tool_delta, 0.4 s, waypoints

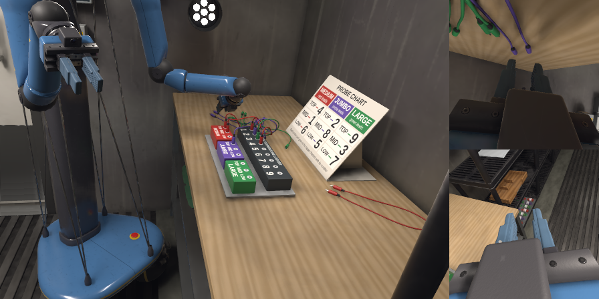R -233 193 611, 58 37 -73, -78 0 -63, 27. L 39 511 1437, -28 66 70, -91 6 -41, 26. Base. Camera 581, 4 44 89, 100 -10 0

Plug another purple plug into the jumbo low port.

R500500500 L509503516494497503500 B500500500
